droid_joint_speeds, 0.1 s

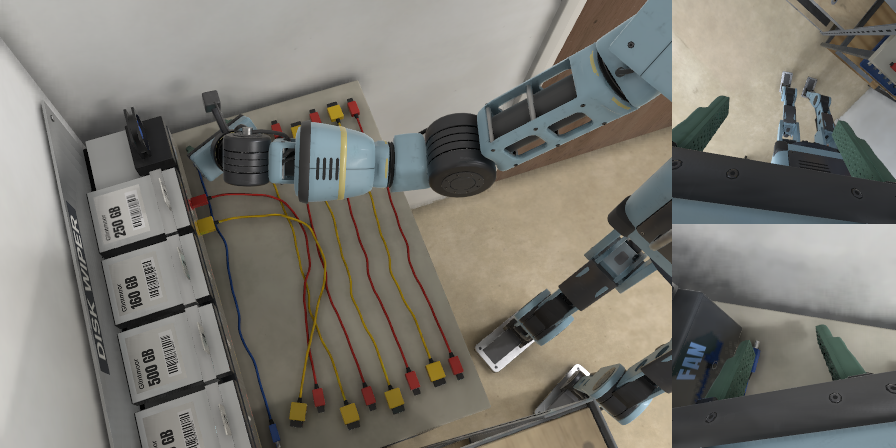R joints 38 18 39 58 -43 -67 54, 410 -719 28, -4 -69 -72, -100 0 5, 66. L joints 111 50 -74 129 114 -104 83, 292 200 384, 0 0 -100, 0 -100 0, 110. Torso joints 519. Camera 599 -167 1030, -23 -27 -93, -75 66 0

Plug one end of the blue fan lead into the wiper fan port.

[-0.17, -0.10, 0.06, 0.33, 0.06, -0.09, -0.11, 0.40, 0.00, 0.00, 0.00, 0.00, 0.00, 0.00, 0.00, 0.00, 0.000]
